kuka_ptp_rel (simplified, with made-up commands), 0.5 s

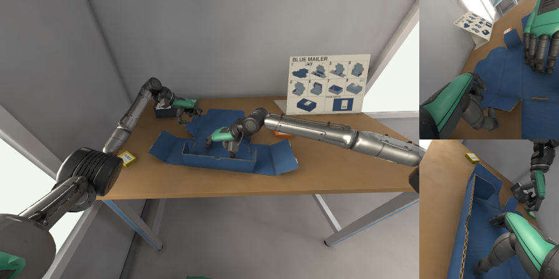R joints 93 26 -95 88 84 -43 -6, 544 56 14, 10 0 -100, 38 93 4, 96, tips 15 -13 123, 21 105 124, 4 106 126, -13 107 122, -28 104 102. L joints 67 23 -21 55 65 -79 -49, 682 211 60, 9 -11 -99, -58 80 -14, 27, tips 16 -18 106, 16 -76 107, 6 -44 75, -10 -40 66, -21 -39 59. Torso joints 220. Base. Camera 150 16 419, 75 15 -65, 18 -98 -3

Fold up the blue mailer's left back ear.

R: PTP_REL {A1 0.05, A2 0.01, A3 -0.03, A4 0.12, A5 -0.12, A6 0.00, A7 0.17}
R: GRIP(89.4)
R: SET_thumb({thumb_x 0.2, thumb_y -1.6, thumb_z -1.0})
R: SET_middle({middle_x 0.7, middle_y 1.1, middle_z -0.6})
L: PTP_REL {A1 -0.33, A2 1.82, A3 1.66, A4 -4.82, A5 1.60, A6 0.36, A7 -6.28}
L: SET_thumb({thumb_x -2.7, thumb_y -0.9, thumb_z 0.3})
